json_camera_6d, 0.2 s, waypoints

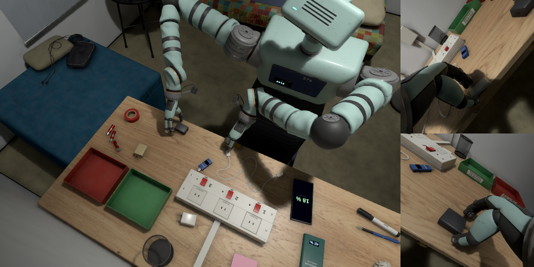R -96 -35 1016, 22 61 76, -51 74 -44, 48, tips 13 9 104, 20 69 105, 5 70 105. L 131 33 983, 1 52 86, 58 -70 42, 26, tips 13 -20 105, 20 -59 105, 5 -59 105. Camera 881, 0 -51 -86
{"right": {"position": [-0.096, -0.035, 1.016], "rotation": [0.831, 0.290, -0.474, -0.509, 0.741, -0.439], "gripper": 0.048, "thumb": [0.013, 0.009, 0.104], "index": [0.020, 0.069, 0.105], "middle": [0.005, 0.070, 0.105]}, "left": {"position": [0.131, 0.033, 0.983], "rotation": [-0.816, -0.490, 0.306, 0.578, -0.702, 0.416], "gripper": 0.026, "thumb": [0.013, -0.020, 0.105], "index": [0.020, -0.059, 0.105], "middle": [0.005, -0.059, 0.105]}}

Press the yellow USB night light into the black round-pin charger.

{"right": {"position": [-0.095, -0.031, 1.024], "rotation": [0.830, 0.287, -0.478, -0.509, 0.739, -0.442], "gripper": 0.049, "thumb": [0.013, 0.008, 0.105], "index": [0.020, 0.069, 0.105], "middle": [0.005, 0.070, 0.105]}, "left": {"position": [0.131, 0.036, 0.991], "rotation": [-0.816, -0.491, 0.306, 0.578, -0.702, 0.416], "gripper": 0.027, "thumb": [0.013, -0.020, 0.105], "index": [0.020, -0.059, 0.105], "middle": [0.005, -0.059, 0.105]}}
